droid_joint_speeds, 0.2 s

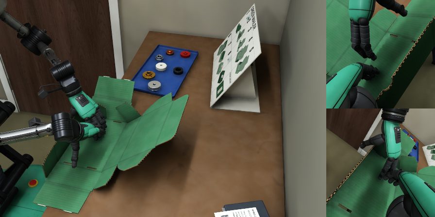R joints 51 24 -45 68 78 -76 -64, 534 -82 833, -1 0 -100, 3 100 0, 96, tips 15 -23 118, 21 115 117, 4 117 117, -13 117 114, -29 114 95. L joints 33 23 -47 99 24 -74 25, 477 42 804, -13 6 -99, -91 39 14, 96, tips 15 14 121, 21 -109 123, 4 -110 123, -13 -110 120, -28 -107 100. Torso joints 287. Base. Camera 966 -794 1656, -18 75 -64, 97 23 0

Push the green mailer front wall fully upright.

[-0.09, 0.34, 0.13, 0.60, -0.06, 0.01, 0.77, 0.00, 0.004, -0.015, -0.012, 0.001, 0.027, -0.017, 0.000, 0.014, -0.008, 0.000, 0.014, -0.008, -0.002, 0.015, -0.016, 0.00, -0.01, 0.00, -0.01, 0.00, 0.01, 0.00, 0.00, 0.000, 0.000, 0.000, 0.000, 0.000, 0.000, 0.000, 0.000, 0.000, 0.000, 0.000, 0.000, 0.000, 0.000, 0.000, 0.003, 0.000, 0.000, 0.00]
